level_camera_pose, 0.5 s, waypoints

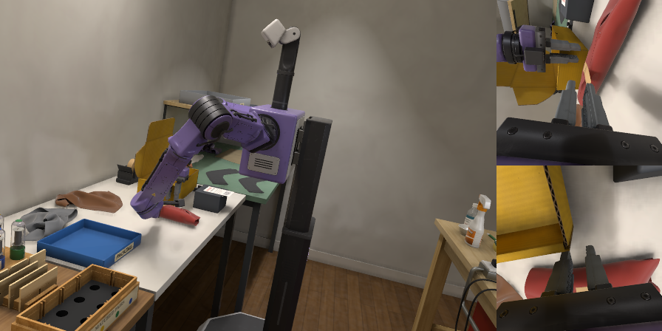R -216 497 1464, 0 100 0, 99 0 -17, 22. L -235 465 1298, -1 29 96, -5 96 -29, 14. Base. Camera 554, 4 22 98, 99 -17 0
R446624616500600500599500483022 L441616574499529596495596471014 B500500500

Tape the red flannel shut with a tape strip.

R445618612500600500599500483058
